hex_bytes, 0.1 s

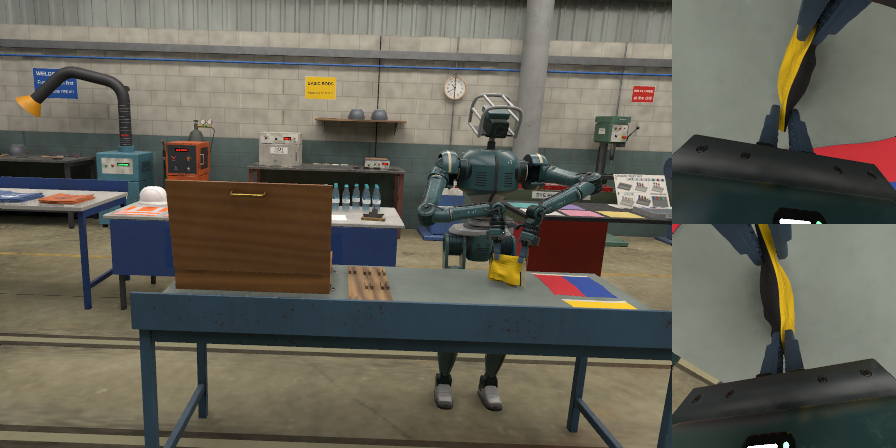R 715 554 2094, 2 97 -23, -51 -19 -84, 5. L 798 551 2037, -23 97 -10, 51 20 84, 14. Base. Camera 663, 1 20 98, 100 -3 0

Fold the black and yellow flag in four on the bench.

80C8398107ED825742F137F68167F782F7D274DE76800800800
